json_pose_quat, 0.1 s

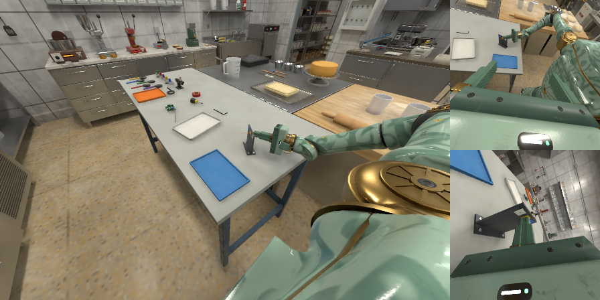R 449 -510 88, 96 28 -9, 13 -15 98, 0. L 442 56 451, -26 -83 -50, -96 28 5, 110. Camera 139 -56 473, 56 -50 -67, -67 -75 0
{"right": {"position": [0.449, -0.510, 0.088], "rotation": [0.356, 0.494, 0.547, 0.574], "gripper": 0.000}, "left": {"position": [0.442, 0.056, 0.451], "rotation": [0.412, 0.530, -0.684, 0.285], "gripper": 0.110}}

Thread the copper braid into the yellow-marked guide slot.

{"right": {"gripper": 0.002}}
